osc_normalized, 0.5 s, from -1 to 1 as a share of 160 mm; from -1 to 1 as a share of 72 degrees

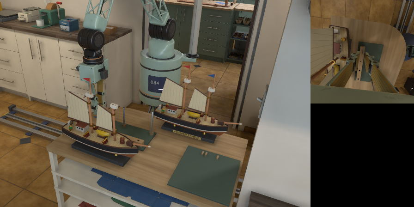R 711 -203 947, 1 4 -100, -97 26 0, 21. Base. Camera 1814 217 1635, -87 -12 -49, -16 99 4

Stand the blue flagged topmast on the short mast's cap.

[0.002, 0.000, -0.036, 0.001, 0.003, 0.007, 0.76, 0.000, 0.000, 0.000]
